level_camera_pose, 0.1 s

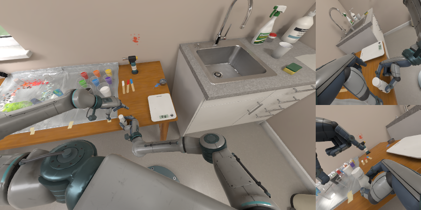R -214 647 319, -86 30 41, 43 0 90, 27, tips 17 25 122, 24 67 123, 8 68 123, -8 29 64, -17 31 56. L -218 555 322, 4 100 -3, -81 2 -58, 65, tips 15 10 122, 15 -103 119, 6 -36 87, -8 -31 78, -18 -32 70. Camera 1456, 0 83 56, 100 0 0
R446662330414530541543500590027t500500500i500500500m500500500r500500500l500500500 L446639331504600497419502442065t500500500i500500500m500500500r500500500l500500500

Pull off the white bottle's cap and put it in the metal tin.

R446662330414530541543500590012t503541479i496475492m497478491r499499499l501500501 L446639331502600499417501444065r500500499
